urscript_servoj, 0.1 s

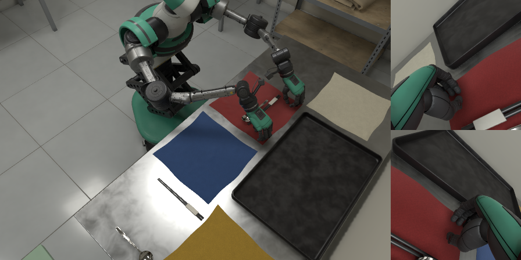R joints 99 28 -67 75 50 -74 43, 740 -123 15, 3 0 -100, 100 1 3, 21, tips 15 29 124, 21 66 125, 4 66 125, -12 66 121, -28 67 109. L joints 94 22 -59 73 42 -78 41, 741 94 14, 3 -1 -100, -100 1 -3, 7, tips 17 -41 120, 20 -61 123, 4 -65 124, -13 -65 122, -28 -67 109. Torso joints 91. Base. Camera 1022 -824 1042, -39 42 -82, 73 68 0
servoj([1.7209, 0.4957, -1.1762, 1.3043, 0.8657, -1.2950, 0.7477]) # right
rq_move(198) # right
set_thumb([0.015, 0.029, 0.124]) # right
set_index([0.021, 0.066, 0.125]) # right
set_middle([0.004, 0.066, 0.125]) # right
set_ring([-0.012, 0.066, 0.121]) # right
set_little([-0.028, 0.067, 0.109]) # right
servoj([1.6361, 0.3875, -1.0337, 1.2742, 0.7356, -1.3601, 0.7199]) # left
rq_move(237) # left
set_thumb([0.017, -0.041, 0.120]) # left
set_index([0.020, -0.061, 0.123]) # left
set_middle([0.004, -0.065, 0.124]) # left
set_ring([-0.013, -0.065, 0.122]) # left
set_little([-0.028, -0.067, 0.109]) # left
set_torso([0.091])
set_base([0.000, 0.000, 0.0000])

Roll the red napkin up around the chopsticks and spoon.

servoj([1.7176, 0.4994, -1.1768, 1.3135, 0.8630, -1.2958, 0.7532]) # right
rq_move(224) # right
set_thumb([0.016, 0.035, 0.123]) # right
set_index([0.021, 0.061, 0.125]) # right
set_middle([0.004, 0.063, 0.125]) # right
set_ring([-0.012, 0.061, 0.121]) # right
set_little([-0.028, 0.064, 0.109]) # right
servoj([1.6334, 0.3899, -1.0334, 1.2826, 0.7347, -1.3637, 0.7244]) # left
rq_move(210) # left
set_thumb([0.015, -0.032, 0.124]) # left
set_index([0.021, -0.062, 0.125]) # left
set_middle([0.004, -0.064, 0.125]) # left
set_ring([-0.013, -0.062, 0.122]) # left
set_little([-0.028, -0.065, 0.109]) # left
set_base([0.000, 0.000, 0.0004])
